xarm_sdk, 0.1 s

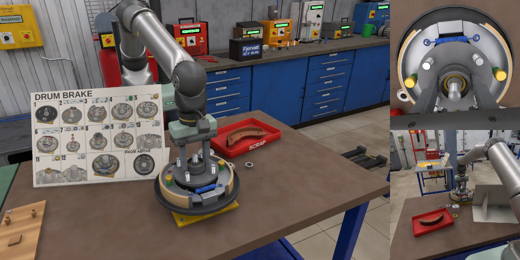R 711 19 118, 0 0 -100, 0 -100 0, 50. Camera 1232 -169 487, -84 31 -44, 37 93 -6
arm.set_servo_cartesian([711.0, 18.6, 117.8, -179.9, 0.2, 0.0])
arm.set_gripper_position(385)

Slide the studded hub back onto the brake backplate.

arm.set_servo_cartesian([710.3, 18.5, 120.2, -179.8, 0.2, 0.1])
arm.set_gripper_position(307)
